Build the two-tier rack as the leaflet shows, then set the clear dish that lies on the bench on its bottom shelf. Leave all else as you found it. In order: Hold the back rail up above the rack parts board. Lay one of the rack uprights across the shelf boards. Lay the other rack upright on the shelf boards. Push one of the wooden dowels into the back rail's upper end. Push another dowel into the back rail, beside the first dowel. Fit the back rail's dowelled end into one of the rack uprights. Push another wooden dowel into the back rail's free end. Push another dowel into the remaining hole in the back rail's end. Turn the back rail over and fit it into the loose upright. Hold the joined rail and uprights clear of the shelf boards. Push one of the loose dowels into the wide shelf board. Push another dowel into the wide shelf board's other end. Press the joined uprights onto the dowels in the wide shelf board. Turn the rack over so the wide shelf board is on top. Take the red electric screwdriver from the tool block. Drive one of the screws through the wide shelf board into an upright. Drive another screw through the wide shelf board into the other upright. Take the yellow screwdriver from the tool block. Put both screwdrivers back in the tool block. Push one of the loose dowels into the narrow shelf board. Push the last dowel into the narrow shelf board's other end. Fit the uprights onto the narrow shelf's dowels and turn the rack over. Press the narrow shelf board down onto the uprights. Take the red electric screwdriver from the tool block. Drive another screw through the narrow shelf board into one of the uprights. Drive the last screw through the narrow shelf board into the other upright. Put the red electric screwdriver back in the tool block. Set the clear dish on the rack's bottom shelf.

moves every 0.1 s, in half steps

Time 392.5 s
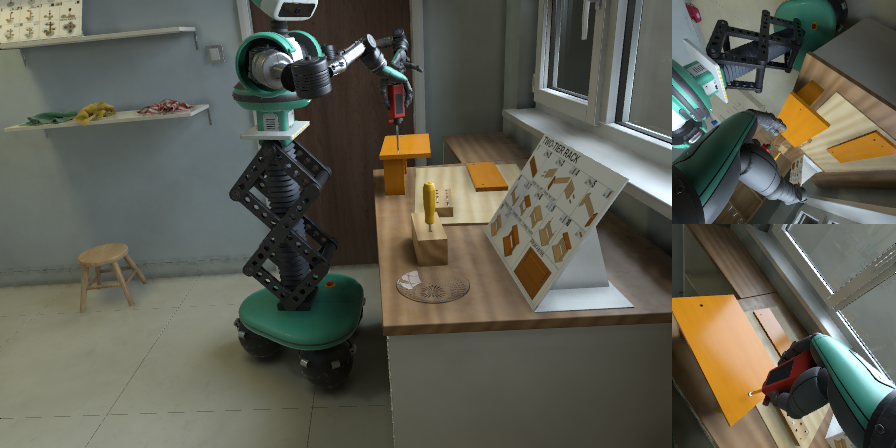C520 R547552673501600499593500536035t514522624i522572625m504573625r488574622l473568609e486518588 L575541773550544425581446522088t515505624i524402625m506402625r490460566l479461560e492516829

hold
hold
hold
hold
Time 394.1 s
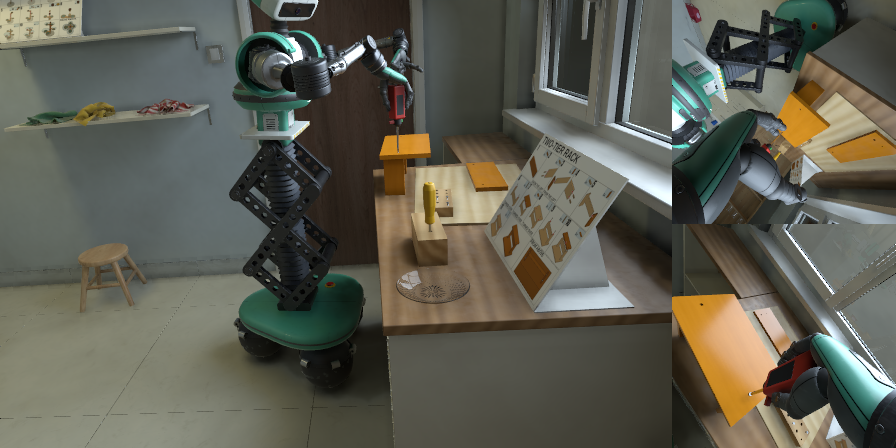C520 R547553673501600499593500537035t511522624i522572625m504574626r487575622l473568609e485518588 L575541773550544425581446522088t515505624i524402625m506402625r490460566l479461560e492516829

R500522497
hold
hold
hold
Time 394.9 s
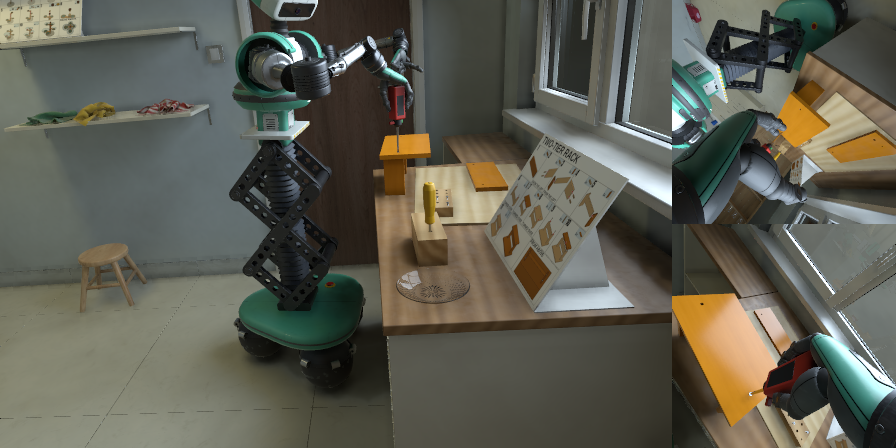C520 R547554673501600499593500537035t510522623i522571625m504574626r487576622l473568609e485518588 L575541773550544425581446522088t515505624i524402625m506402625r490460566l479461560e492516829

Rt511548476r501493499
hold
R502522496
hold
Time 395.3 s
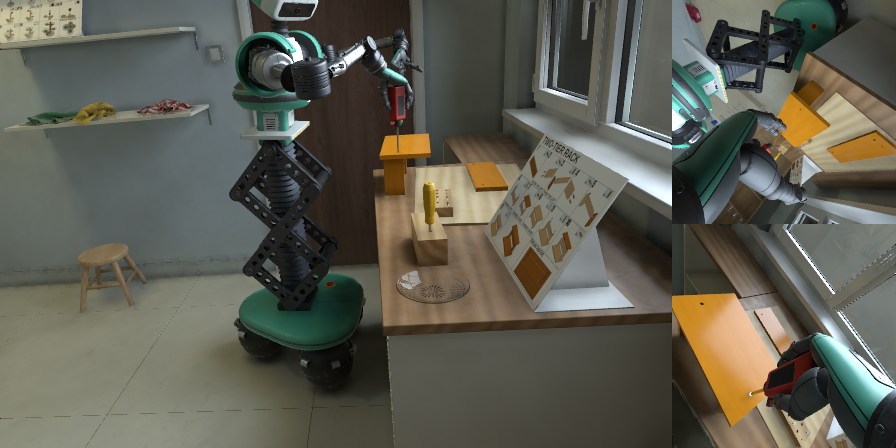C520 R547554673501600499593500537035t507522623i522570625m505574625r488577622l473568609e485518588 L575541773550544425581446522088t515505624i524402625m506402625r490460566l479461560e492516829

hold
R500522497
hold
R502522496
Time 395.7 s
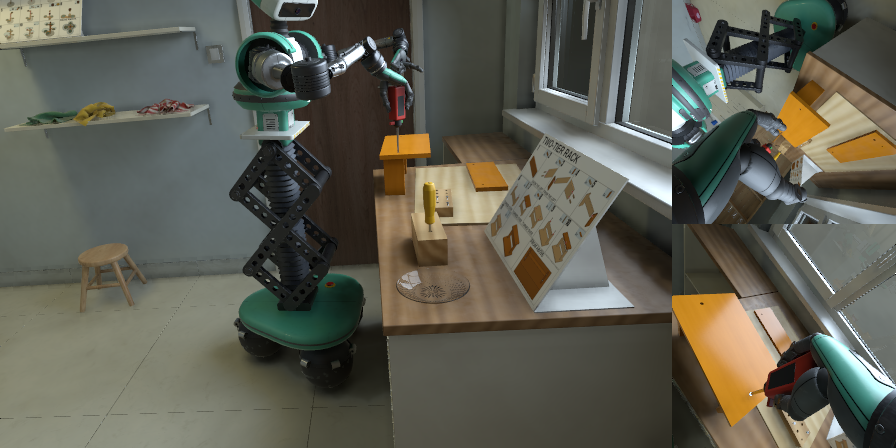C520 R547554673501600499593500537035t507522623i522569625m505573625r488577622l473568609e485518588 L575541773550544425581446522088t515505624i524402625m506402625r490460566l479461560e492516829

R502522496
hold
hold
R500522497
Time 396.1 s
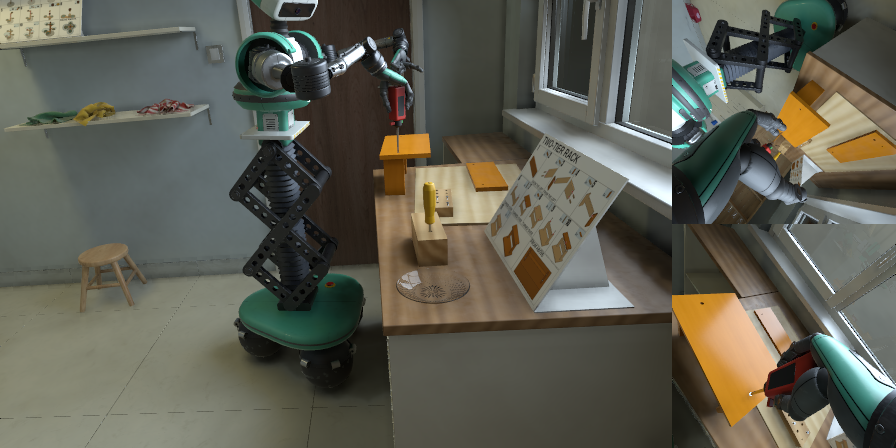C520 R547554673501600499593500537035t506521623i522569625m505573625r488577622l473568609e485518588 L575541773550544425581446522088t515505624i524402625m506402625r490460566l479461560e492516829

hold
hold
R502522496
R502524496
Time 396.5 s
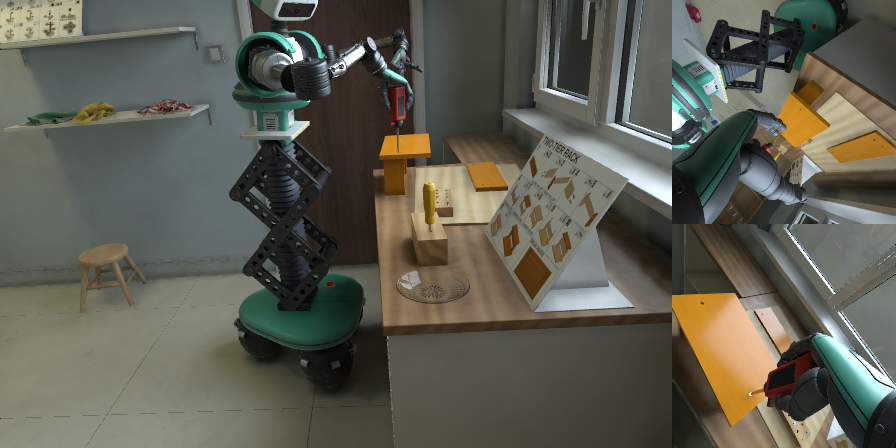C520 R547554673501600499593500537035t506521623i522569624m505573625r488577622l473568609e485518588 L575541773550544425581446522088t515505624i524402625m506402625r490460566l479461560e492516829

hold
R500522497
hold
hold
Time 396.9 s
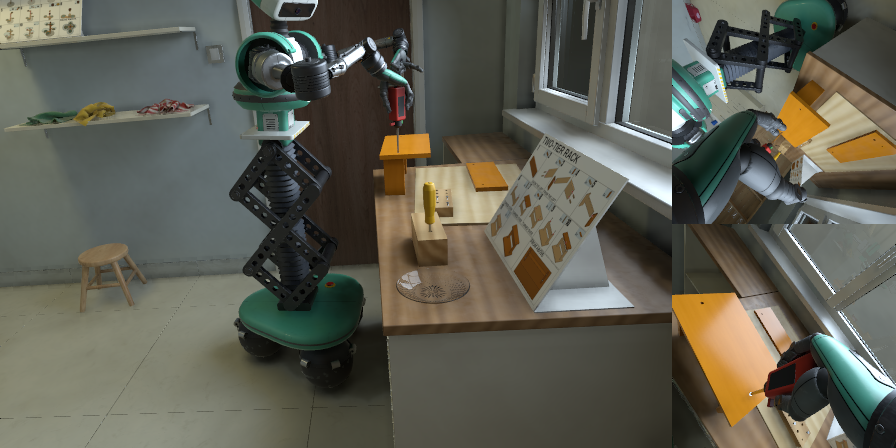C520 R547554673501600499593500537035t506521623i522569624m505573625r488577622l473568609e485519588 L575541773550544425581446522088t515505624i524402625m506402625r490460566l479461560e492516829

R502522496
hold
R500524497
hold
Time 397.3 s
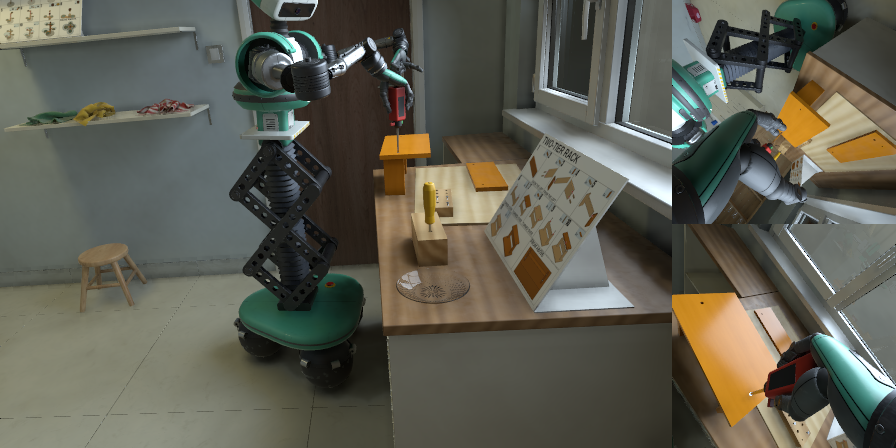C520 R547555673501600499593500537035t505521623i522568624m505573625r488577622l473568609e485519588 L575541773550544425581446522088t515505624i524402625m506402625r490460566l479461560e492516829

R500522497
hold
R502522496
hold
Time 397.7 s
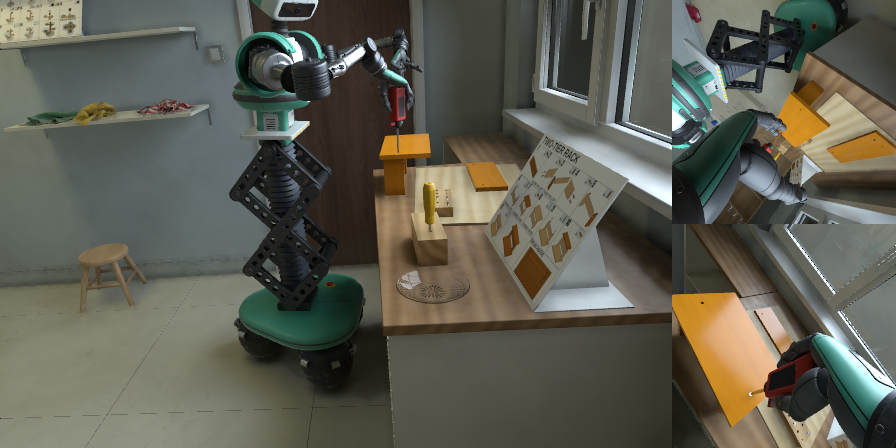C520 R547555673501600499593500537035t505521623i522568624m505573625r488577622l473568609e485519588 L575541773550544425581446522088t515505624i524402625m506402625r490460566l479461560e492516829

hold
R500524497
hold
hold
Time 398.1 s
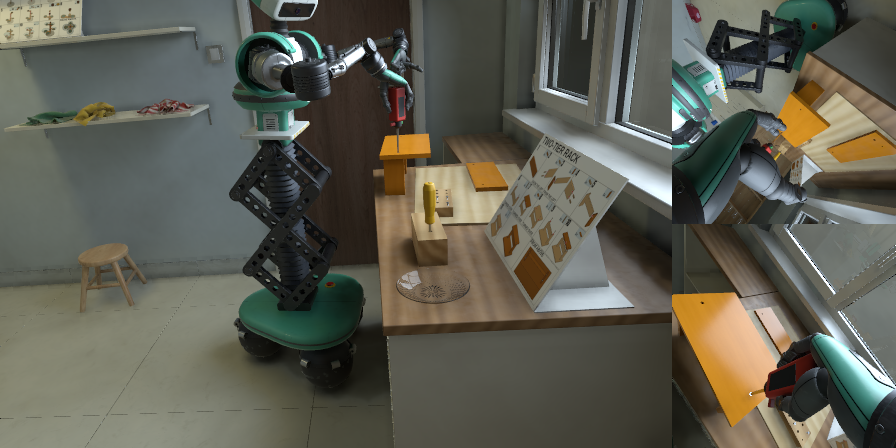C520 R547555673501600499593500537035t504521623i522568624m505573625r488577622l473568609e485519588 L575541773550544425581446522088t515505624i524402625m506402625r490460566l479461560e492516829

R502522496
hold
hold
R500522497
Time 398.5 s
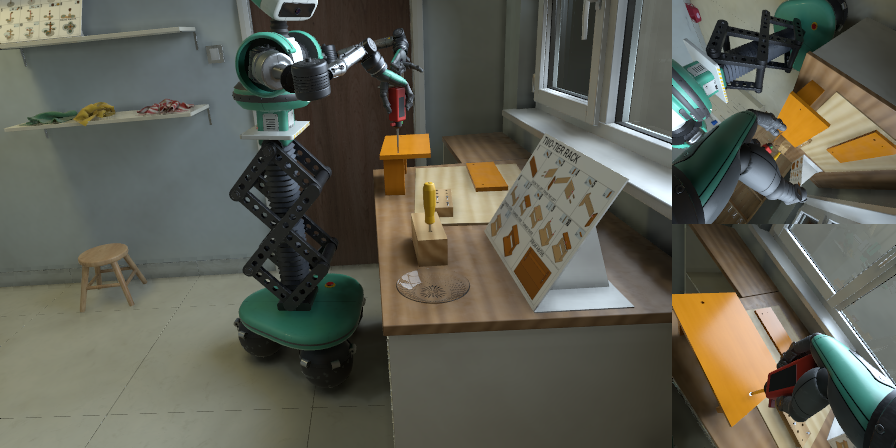C520 R547555673501600499593500537034t503521622i523567624m505573625r488577622l473568609e485519588 L575541773550544425581446522088t515505624i524402625m506402625r490460566l479461560e492516829

R500524497
hold
Rt517550478i498478492r500493499
R502522496
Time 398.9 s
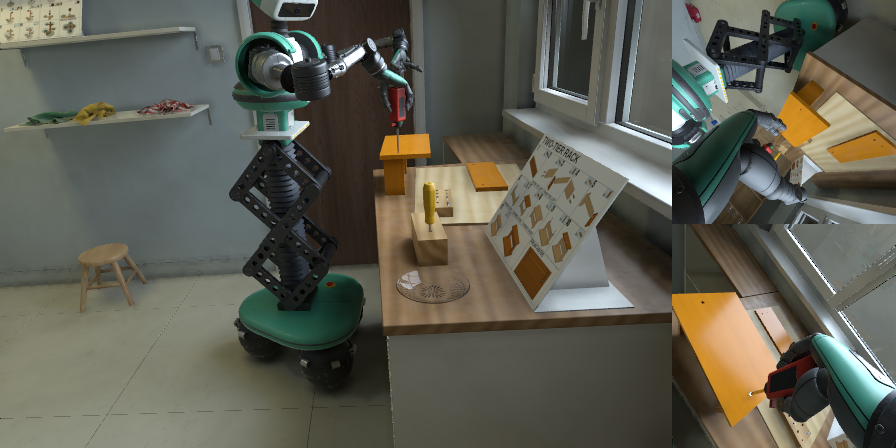C520 R547555673501600499593500537034t501520622i523566624m505572625r488578622l473568609e485519588 L575541773550544425581446522088t515505624i524402625m506402625r490460566l479461560e492516829

hold
hold
hold
R500524497
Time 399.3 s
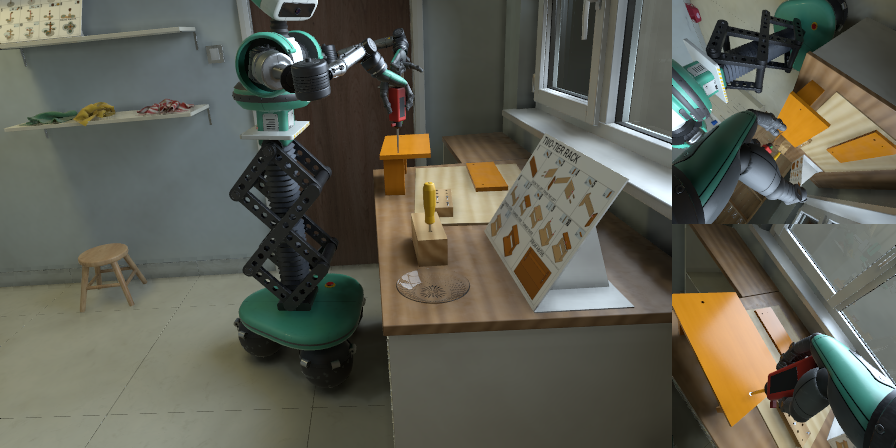C520 R547555673501600499593500537034t500520622i523565624m505572625r488578622l473568609e485519588 L575541773550544425581446522088t515505624i524402625m506402625r490460566l479461560e492516829

hold
hold
R502522496
hold
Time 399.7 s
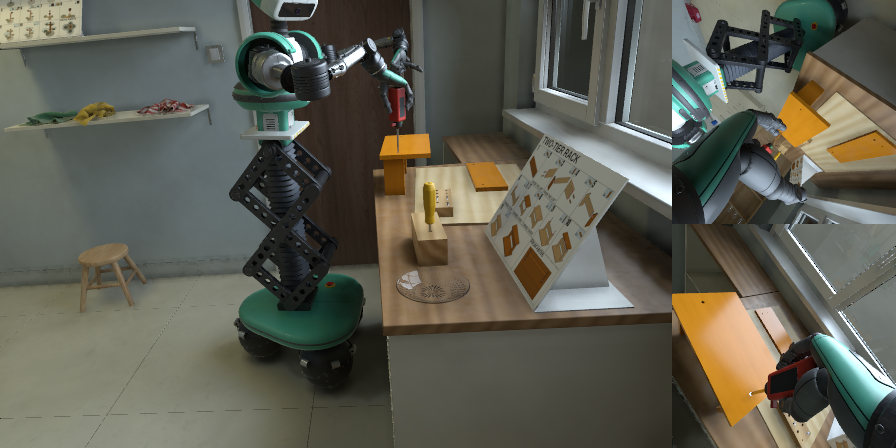C520 R547555673501600498593500537033t499520622i523565624m505572625r488578622l473568609e485519588 L575541773550544425581446522088t515505624i524402625m506402625r490460566l479461560e492516829

hold
hold
hold
R500524497
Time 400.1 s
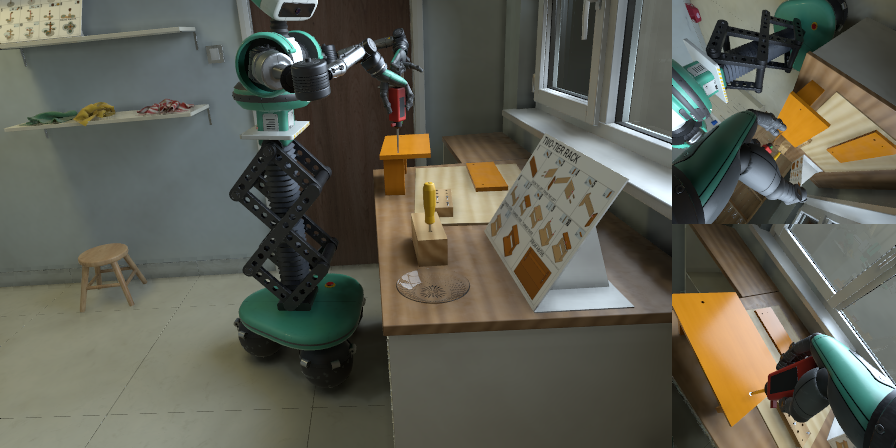C520 R547555673501600499593500537033t499520622i523565624m505572625r488578622l473568609e485519588 L575541773550544425581446522088t515505624i524402625m506402625r490460566l479461560e492516829

hold
hold
R502522496
hold
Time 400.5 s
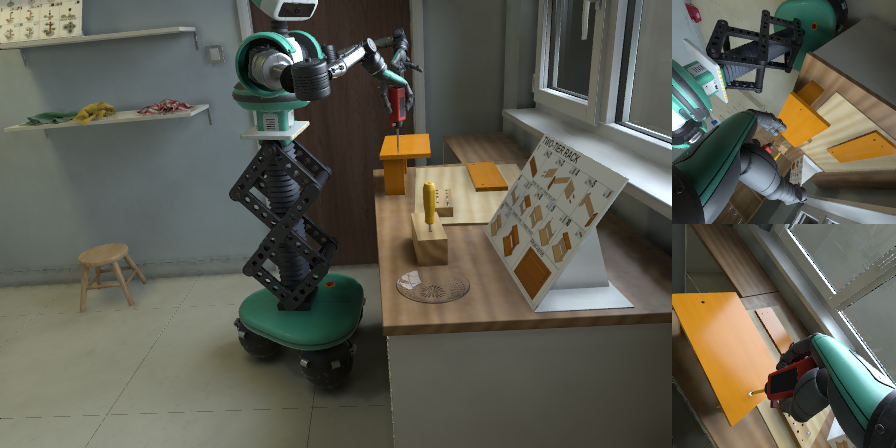C520 R547555673501600499593500537033t499520622i523564624m505572625r488578622l473568609e485519588 L575541773550544425581446522088t515505624i524402625m506402625r490460566l479461560e492516829

hold
R500524497
hold
hold
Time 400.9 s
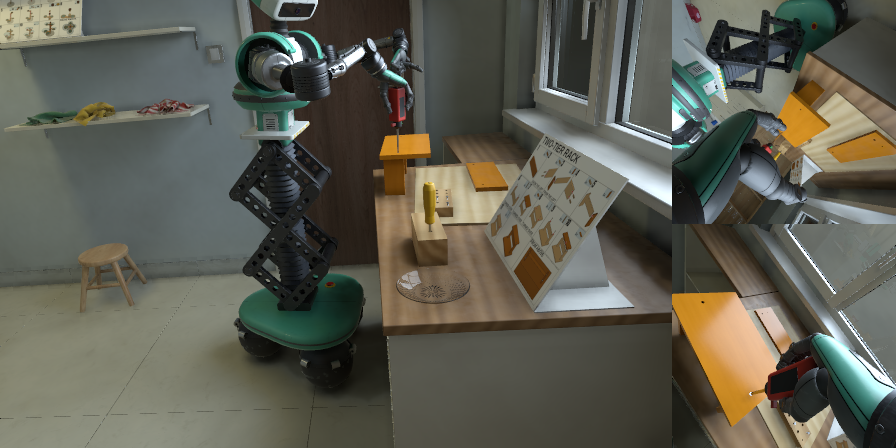C520 R547555673501600499593500537033t499520622i523564624m505572625r488578622l473568609e485519588 L575541773550544425581446522088t515505624i524402625m506402625r490460566l479461560e492516829

R502522496
hold
R502524496
hold
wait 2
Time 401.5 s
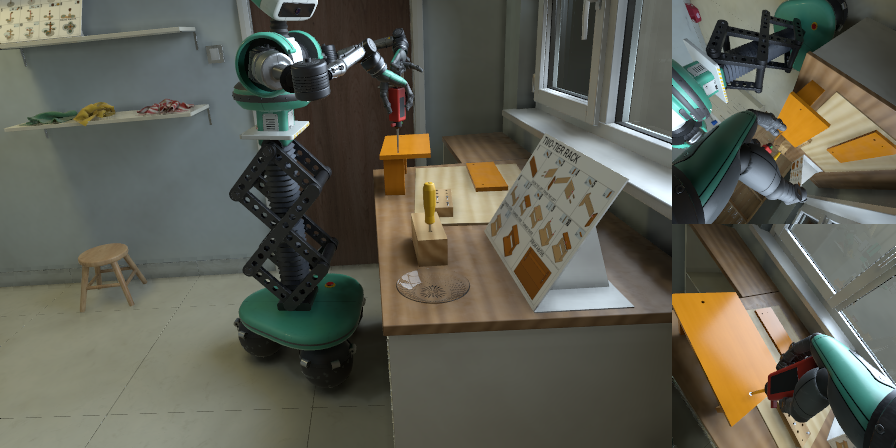C520 R547555673501600499593500537033t499520622i523564624m505572625r488578622l473568609e485519588 L575541773550544425581446522088t515505624i524402625m506402625r490460566l479461560e492516829

hold
R502504496
R502484496
R503464497
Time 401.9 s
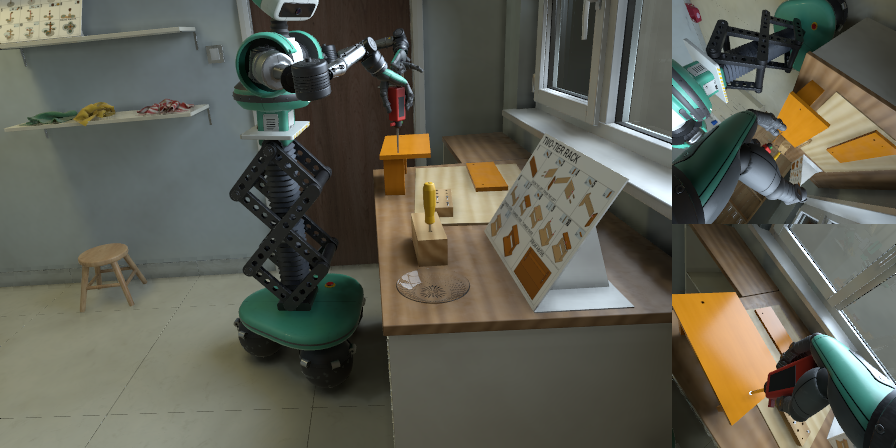C520 R547554672500600499593501536035t505520623i523568625m505573625r488577622l473568609e485518588 L576542773550544425581447522088t515505624i524402625m506402625r490460566l479461560e492516829

R500448500t513550477i497475490
R498446501t509550477
R498456501
R498474501
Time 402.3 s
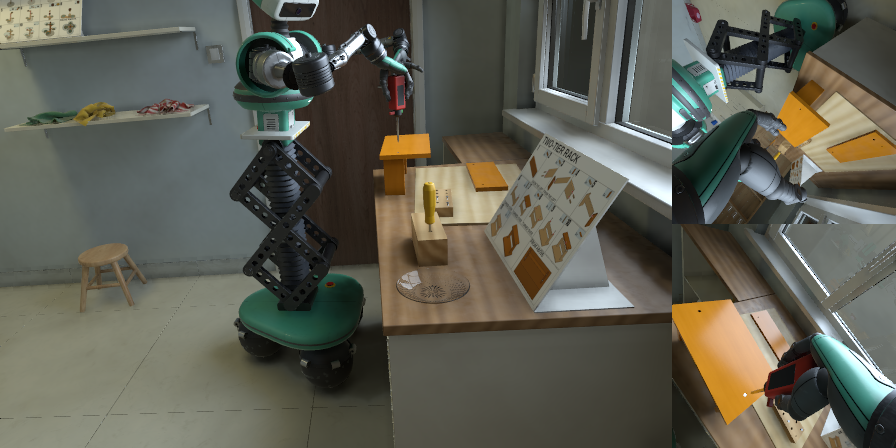C520 R547544672500600499593500535035t505521623i521569625m504573625r487577622l473568609e487515589 L576541773550544425581446522088t515505624i524402625m506402625r490460566l479461560e492516829

Rt509549478i499473490r501493499
hold
hold
R512510477t509549478m501483494
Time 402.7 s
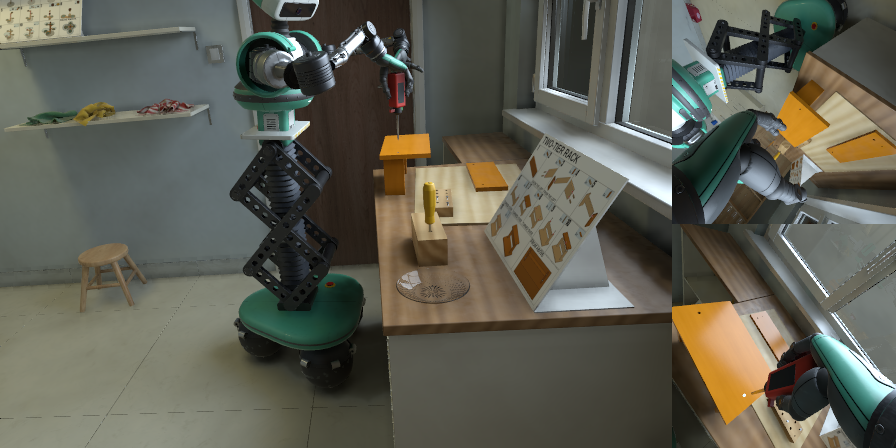C520 R547543672500600499594500535035t504521623i522568625m504573625r487577622l473568609e487515589 L576541773550544426581447522088t515505624i524402625m506402625r490460566l479461560e492516829

R525522454500498500500
R534534434500496500500t508548478
R538538426500494500500
R543542416500494500500
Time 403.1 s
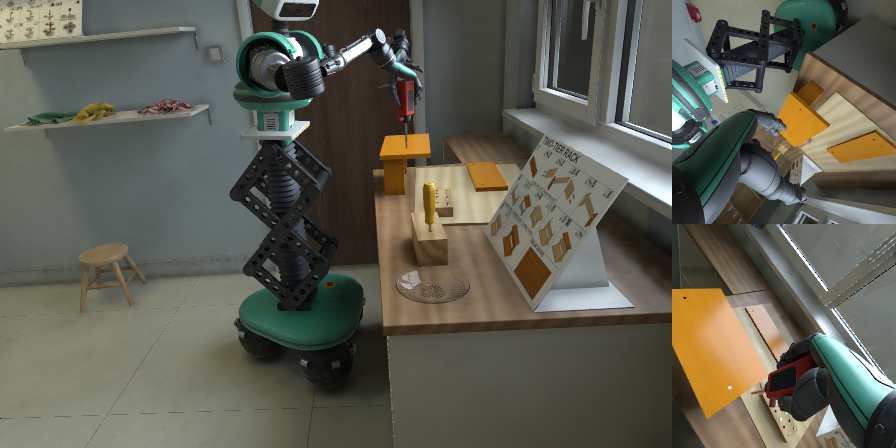C520 R554550660500600499592501538034t500521622i522567625m506573625r488578622l473568609e479517585 L576541773550544425581447522088t515505624i524402625m506402625r490460566l479461560e492516829

R545544412500494500500i498477491
R545544415500494500500e469502487
R543542419499494498500
R539536425499496498500
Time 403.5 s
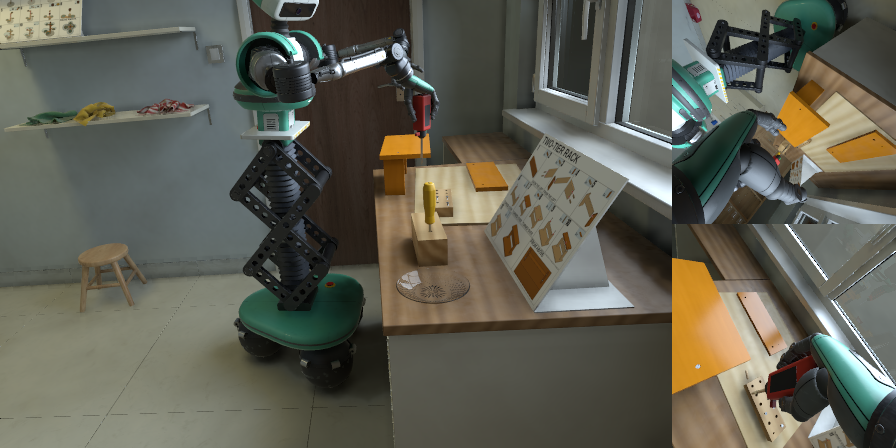C520 R563560642499600499591501542034t499521622i522566625m506573625r488578622l473568609e473518583 L576541773550544425581447522088t515505624i524402625m506402625r490460566l479461560e492515829

R534534431500496500500
R531532439
R527532447499498498500
R520534461499498498500
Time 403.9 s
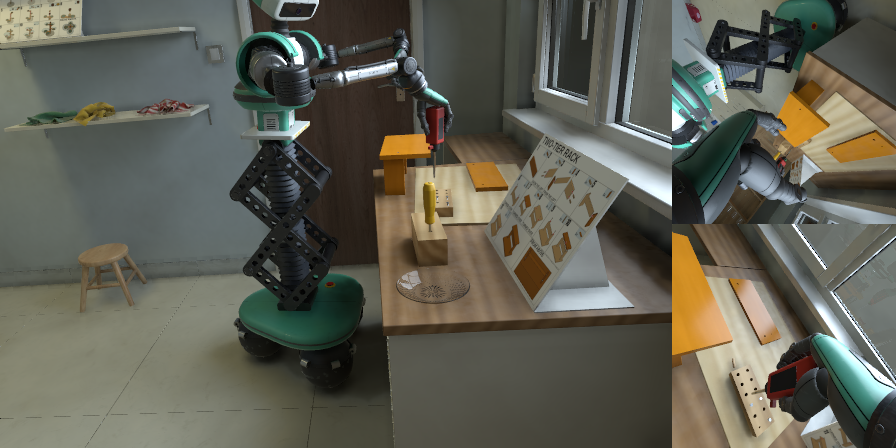C520 R570567629499600499589501545034t499521622i522566625m506573625r488578622l473568609e472520583 L576541773550545426581447522088t515505624i524402625m506402625r490460566l479461560e492515829

R513536474
R506536488
R502530499t511548480
R498516501
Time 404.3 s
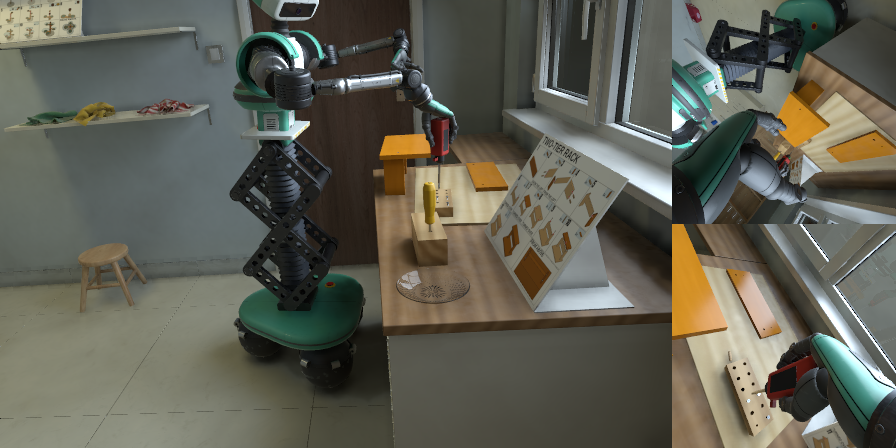C520 R572575625499600500589501545034t499521622i522566625m506573625r488578622l473568609e473523583 L576541773550545426581447522088t515505624i524402625m506402625r490460566l479461560e492515829

R498504501
hold
hold
R495498494500498500500
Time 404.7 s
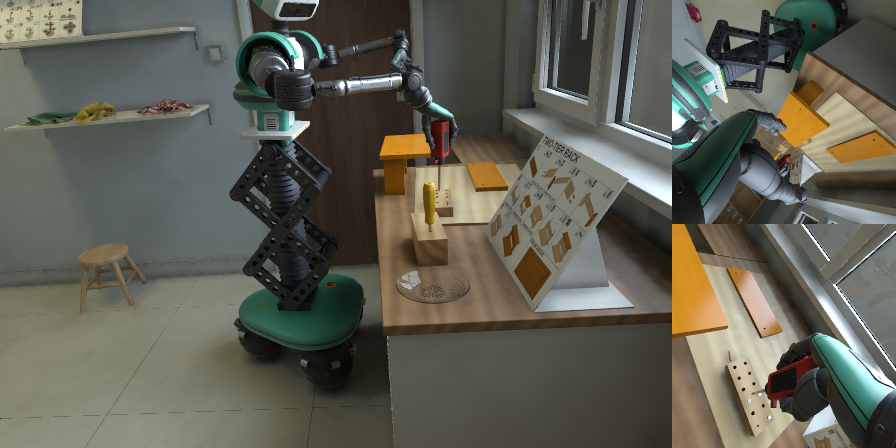C520 R572576625500600499589501545033t498521622i522565624m506572625r488578622l473568609e473523583 L576541773550544426581447522088t515505624i524402625m506402625r490460566l479461560e492515829

R490502488
R489504483502498499500
R489504486
R495506491
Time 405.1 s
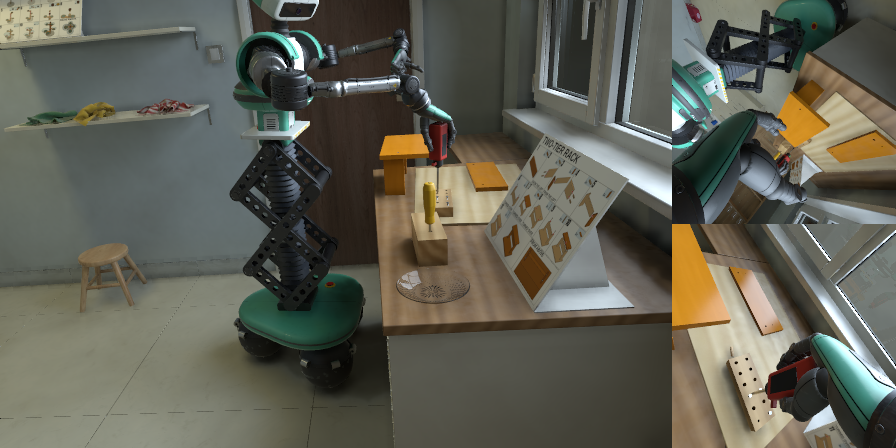C520 R570578622500600500589500546033t498521622i522565624m506572625r488578622l473568609e470523582 L576541773550544425581447522088t515505624i524402625m506402625r490460566l479461560e492516829

R499510498
R500510500
R498508501
R498504501
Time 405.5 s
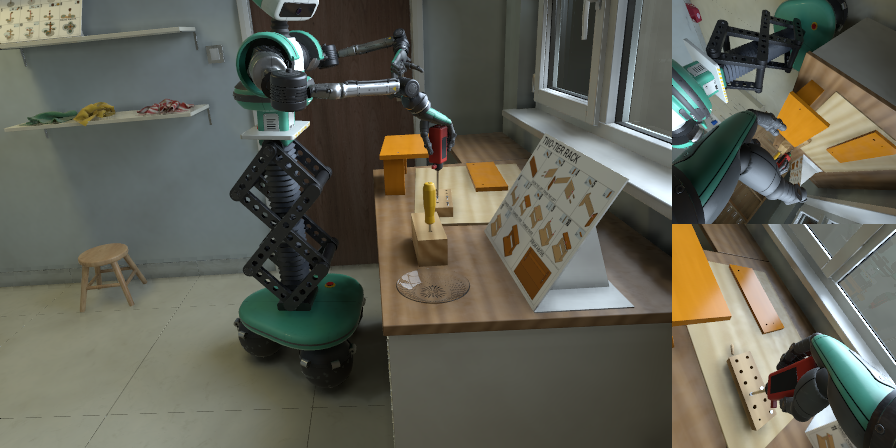C520 R570580622500600500589500546033t498521622i522565624m506572625r488578622l473568609e470523582 L576542773550544425581447522088t515505624i524402625m506402625r490460566l479461560e492515829

R498506501
hold
hold
hold
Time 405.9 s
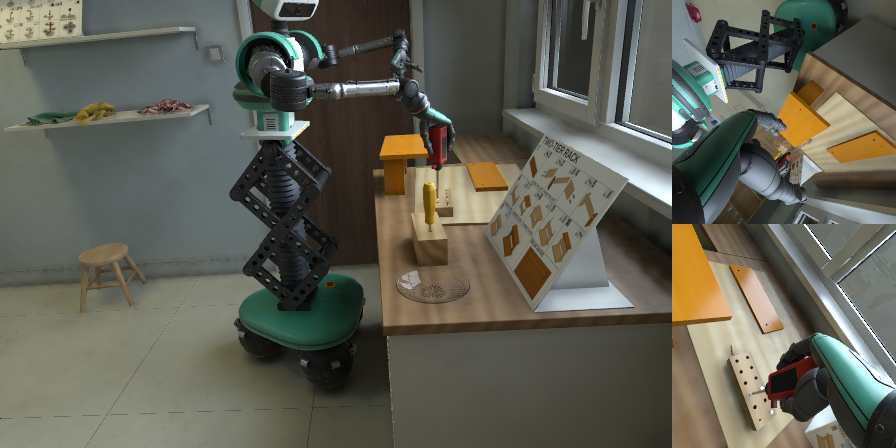C520 R570580622500600500589500546033t498521622i522565624m506572625r488578622l473568609e470524582 L576541773550544425581446522088t515505624i524402625m506402625r490460566l479461560e492515829

R497506500
R499506498
R500500497
R502496499
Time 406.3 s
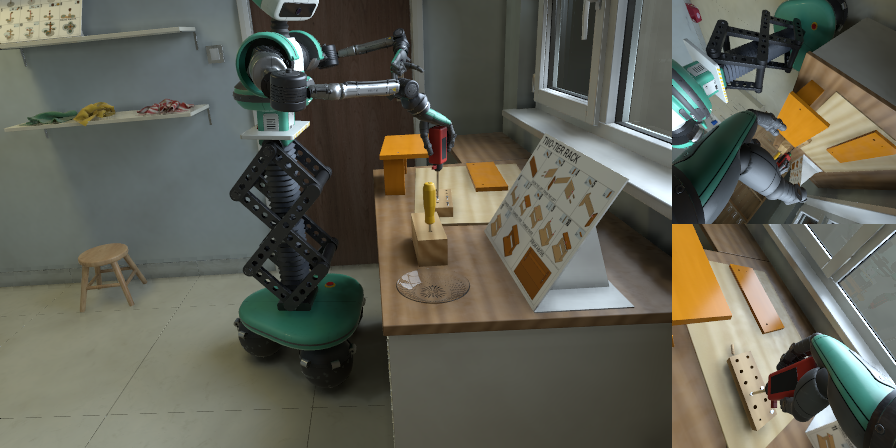C520 R570580622500600500589500546033t497521622i522565624m506572625r488578622l473568609e470524582 L576541773550544425581447522088t515505624i524402625m506402625r490460566l479461560e492516829

R500488500
R498476501
R498468501
R498464501t514549479m499485495r501492498
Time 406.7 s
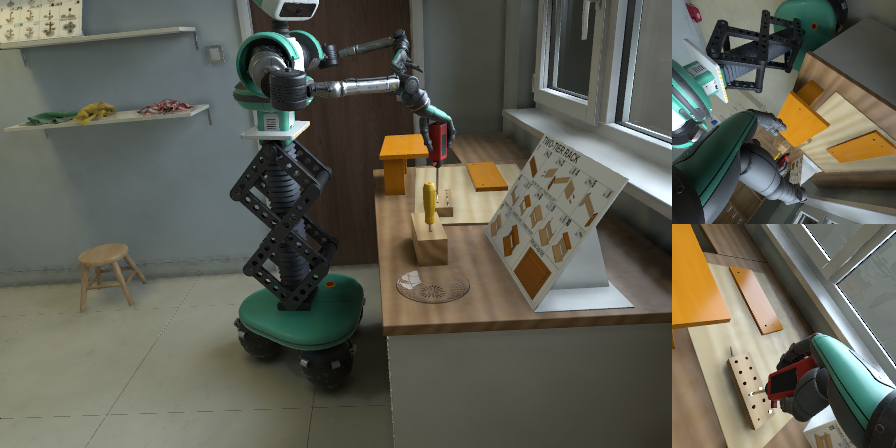C520 R570577622500600500589500546033t497521622i522565624m506572625r488578622l473568609e470523582 L576542773550545426582447522088t515505624i524402625m506402625r490460566l479461560e492516829

R500460500
R500460500e500484497
R500458500e500482497
R499448506
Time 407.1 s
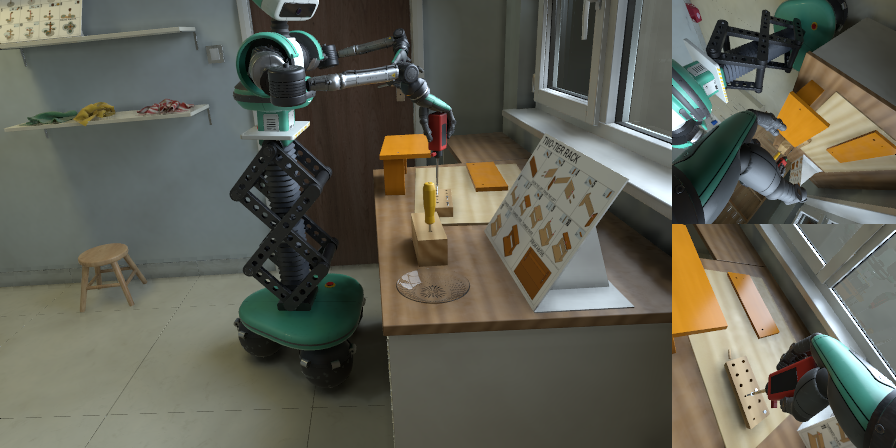C520 R570569622500600500589500546033t497521622i522565624m505572625r488578621l473568609e469520582 L576542773550545426582447522088t515505624i524402625m506402625r490460566l479461560e492516829

R498436517
R492434545500496500500
R490436570500492500500
R489440588500492500500
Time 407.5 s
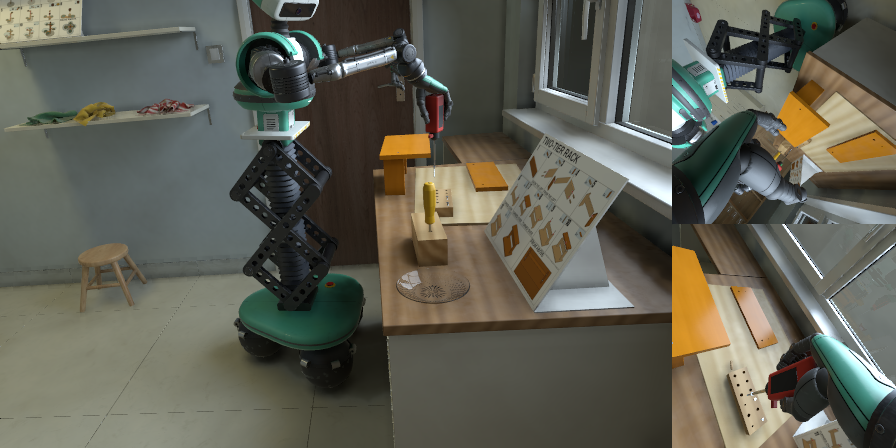C520 R569556630500600500587500549033t497521622i522565624m505572625r488578621l473568609e472518582 L576541773550545426581447522088t515505624i524402625m506402625r490460566l479461560e492516829

R487444595500492500500
R487444598500490500500
R487446598500490500500t515549480r501493499e549484522
R486452601500490500500e553482527
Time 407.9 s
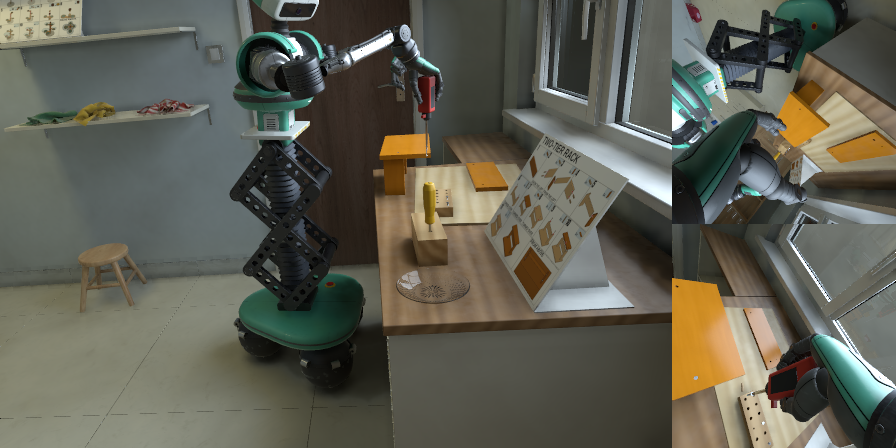C520 R566545651500600500584500554033t498521622i522565624m505572625r488578621l473568609e482516586 L576542773550545426581447522088t515505624i524402625m506402625r490460566l479461560e492516829

R486460604500490500500e553486531
R486470607500490500500e560492539
R484474608500490500500e561490544
R484476608500490500500e560488549
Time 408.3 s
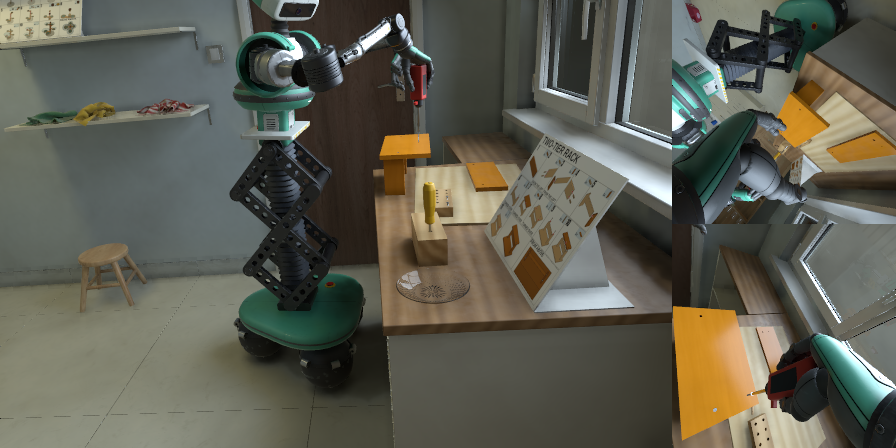C520 R563538673500600500580500560033t498521622i522565624m505572625r488578621l473568609e494513594 L576542773550545426582447522088t515505624i524402625m506402625r490460566l479461560e492516829

R484474608502490499500e557484555
R482478609502490499500e555484559
R482484609500490500500e554488564
R484492608500490500500e551490570
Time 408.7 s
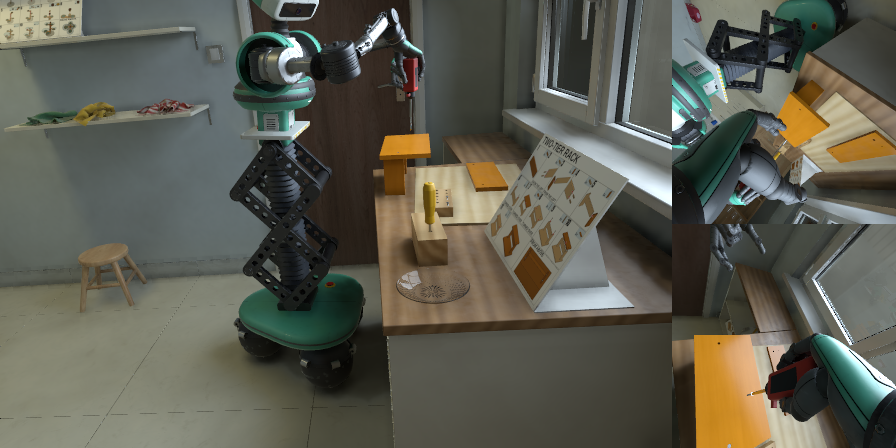C520 R560534696499600500575500566033t498521622i522565624m505572625r488578621l473568609e506510607 L576542773550545426582447522088t515505624i524402625m506402625r490460566l479461560e492516829

R486500607502490499500e545492572
R487506598502490499500e538494570
R486512591500492500500e533498566
R488512581502494499500e526498561
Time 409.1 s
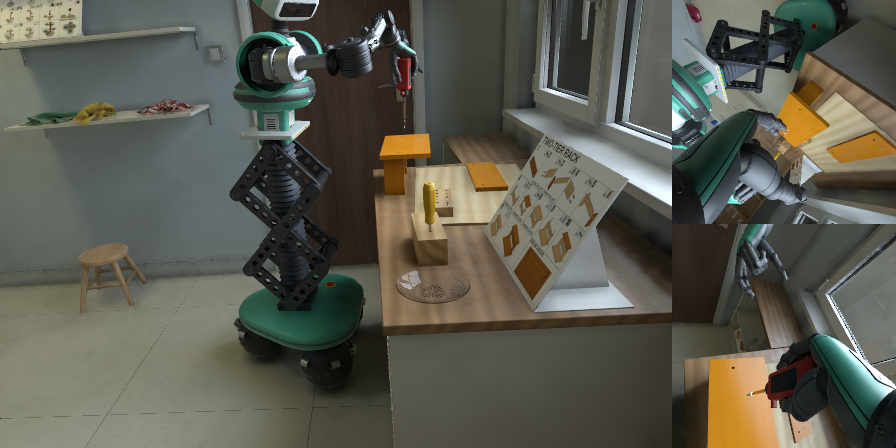C520 R557536718499600500570500571033t498521622i522565624m505572625r488578621l473568609e515509622 L576542773550545426581447522088t515505624i524402625m506402625r490460566l479461560e492516829

R489514573502494499500
R490512562502494499500
R492516550500494500500
R494524531
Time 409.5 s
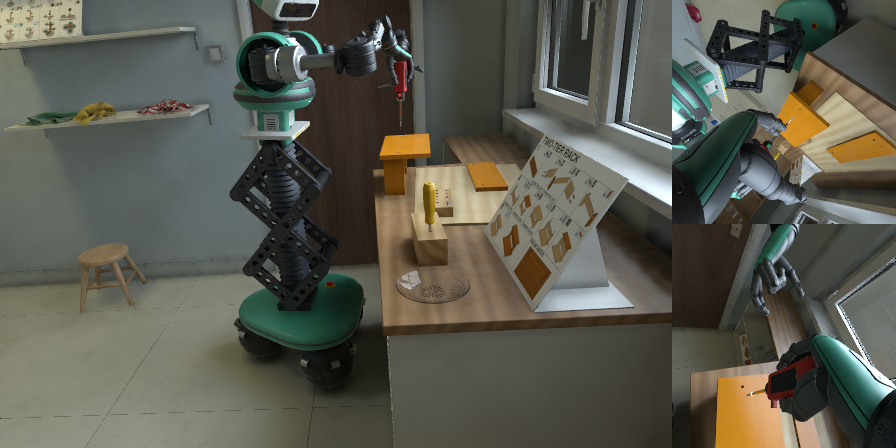C520 R556539732499600500567500574033t498521622i522565624m505572625r488578621l473568609e519509632 L576542773550544426581447522088t515505624i524402625m506402625r490460566l479461560e492516829

R497528513
R498518501
hold
hold
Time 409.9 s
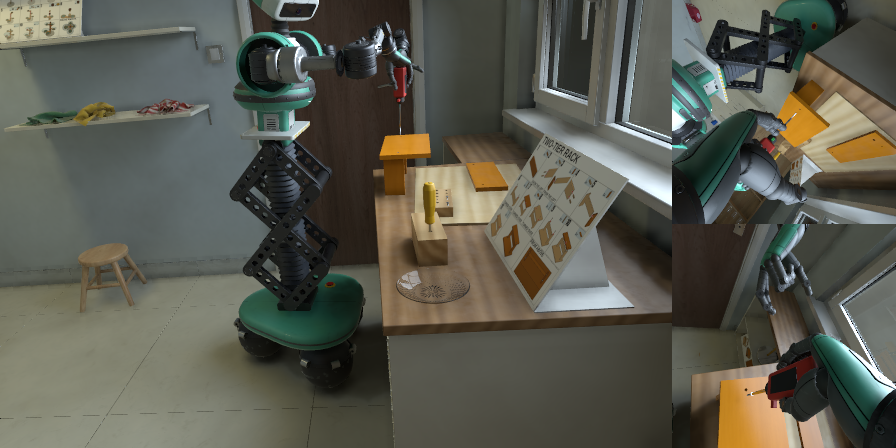C520 R555543733499600500567500574033t498521622i522565624m505572625r488578621l473568609e519511633 L576542773550545426581447522088t515505624i524402625m506402625r490460566l479461560e492516829

hold
R499498508499500498500
R498500517497500497500
R498500520496500495500
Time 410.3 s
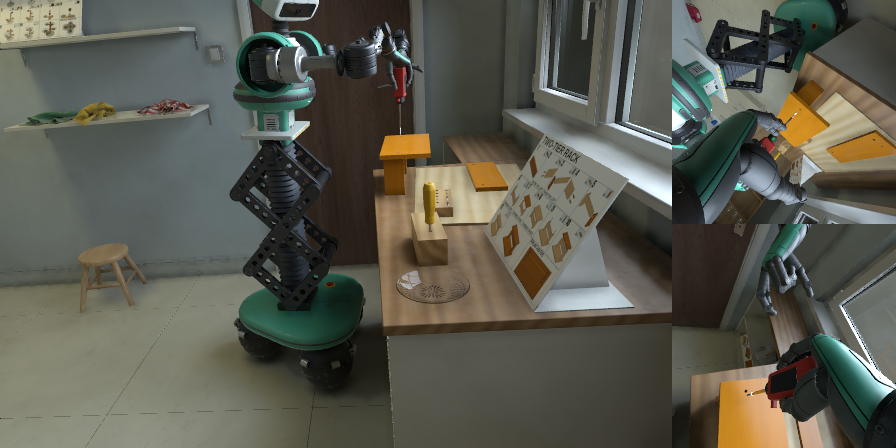C520 R555544735500600500567500574033t498521622i522565624m505572625r488578621l473568609e520511635 L576542773550544426581447522088t515505624i524402625m506402625r490460566l479461560e492516829

R498500517
R499500511500502497500
R498500507
hold
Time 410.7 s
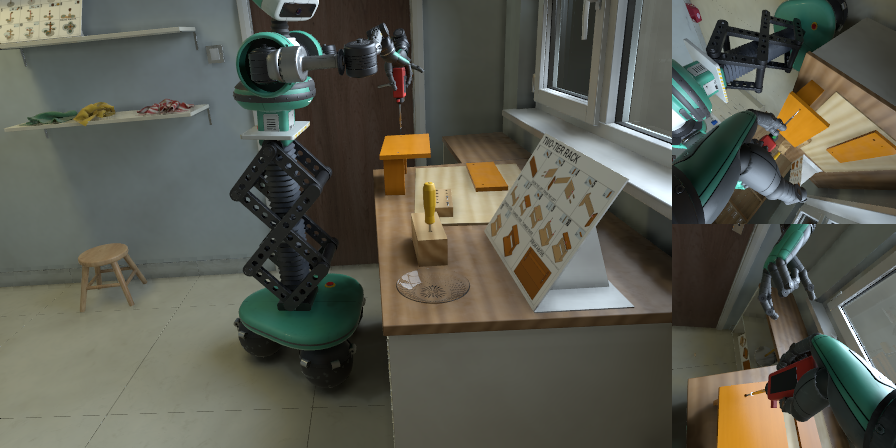C520 R555544738502600499567500574033t498521622i522565624m505572625r488578621l473568609e520511638 L576542773550544425581447522088t515505624i524402625m506402625r490460566l479461560e492516829

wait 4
R499496498
hold
Ri498478491r500494500
hold
hold
R499498498
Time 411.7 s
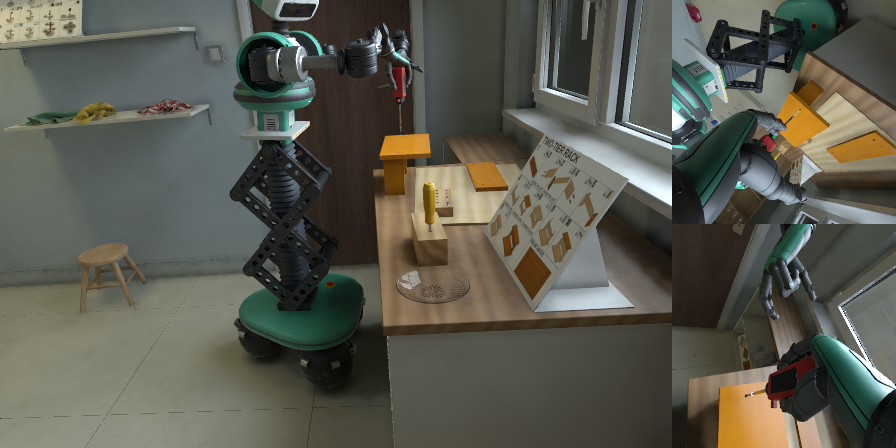C520 R555544738502600499567499574033t498521622i521565624m505572625r488578622l473568609e520511638 L576542773550544425581447522088t515505624i524402625m506402625r490460566l479461560e492516829

R499502498r500493499
R500504500
R500504500
R500504500
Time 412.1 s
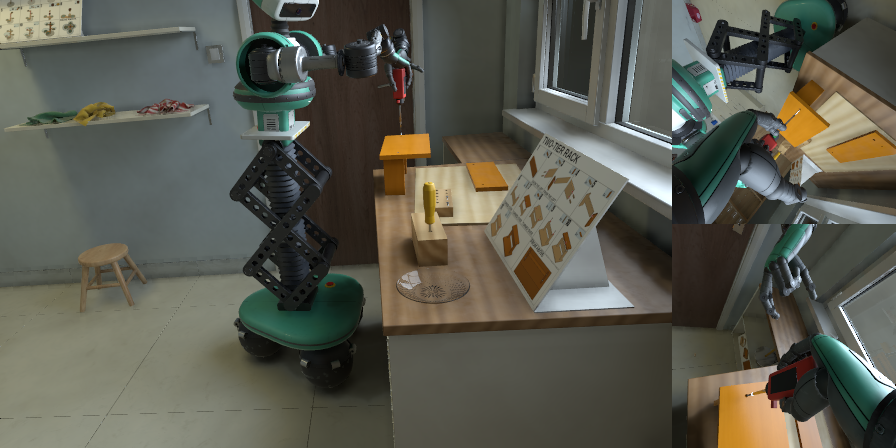C520 R555545738502600499567499574033t498521622i521565624m505572625r487578622l473568609e520512637 L576542773550544425581447522088t515505624i524402625m506402625r490460566l479461560e492516829

R497506500
R497506500
R499508498
R500508500
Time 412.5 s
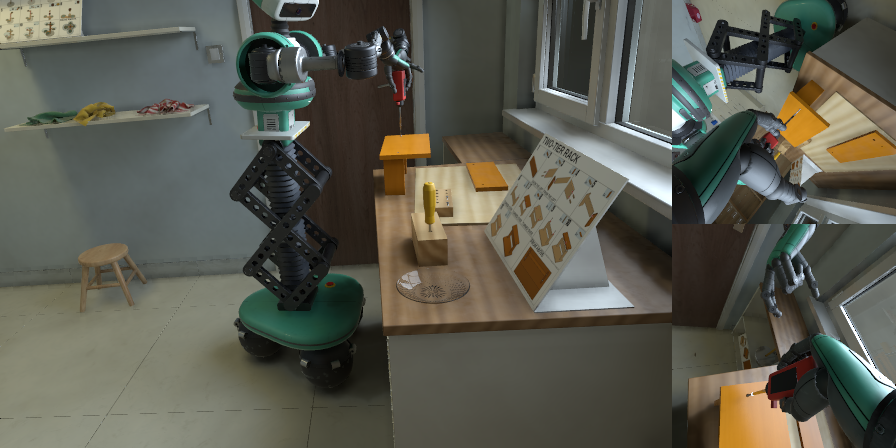C520 R555547738502600499567499574033t498521622i521565624m505572625r487578622l473568609e520513637 L576542773550544425581447522088t515505624i524402625m506402625r490460566l479461560e492516829

R500508500
R500508500
R499508498499500498500
R499508498
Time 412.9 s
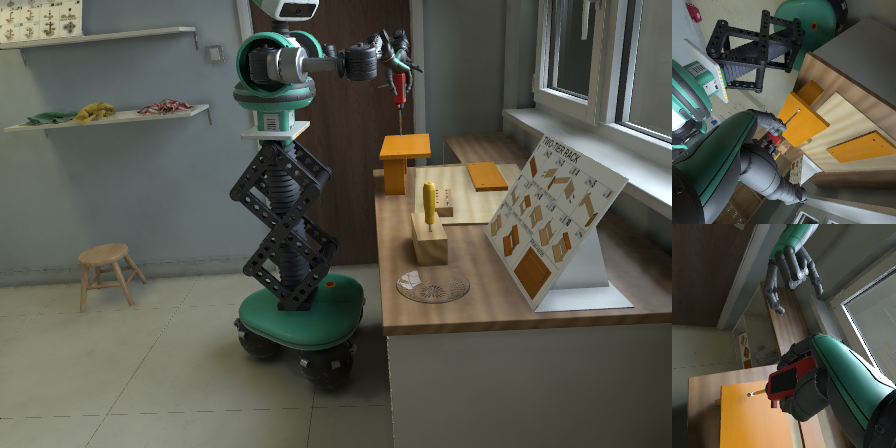C520 R555550738502600499567500574033t498521622i521565624m505572625r487578622l473568609e520514637 L576542773550544425581447522088t515505624i524402625m506402625r490460566l479461560e492516829

R500506500
R500504500
R500496500
R500496500
